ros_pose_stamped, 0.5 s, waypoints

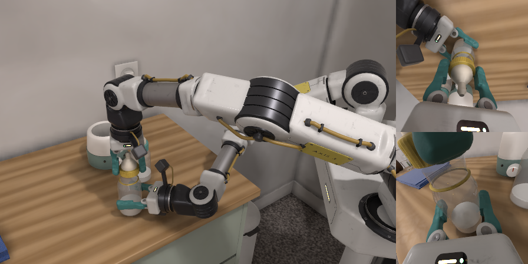R 615 57 926, 98 -9 -15, -9 -100 0, 60. L 608 58 1016, 0 0 -100, 93 36 0, 45. Camera 367 695 1531, 11 -84 -53, -99 -15 4
right_pose: {position: {x: 0.6154, y: 0.0575, z: 0.9262}, orientation: {x: 0.759, y: -0.034, z: 0.650, w: 0.028}}
right_gripper: {position: 0.0597}
left_pose: {position: {x: 0.6075, y: 0.0585, z: 1.0160}, orientation: {x: -0.564, y: -0.826, z: 0.001, w: 0.002}}
left_gripper: {position: 0.0454}

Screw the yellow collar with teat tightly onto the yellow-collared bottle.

right_pose: {position: {x: 0.6155, y: 0.0574, z: 0.9261}, orientation: {x: 0.759, y: -0.034, z: 0.649, w: 0.028}}
right_gripper: {position: 0.0500}
left_pose: {position: {x: 0.6080, y: 0.0586, z: 1.0075}, orientation: {x: -0.564, y: -0.826, z: 0.000, w: 0.002}}
left_gripper: {position: 0.0357}
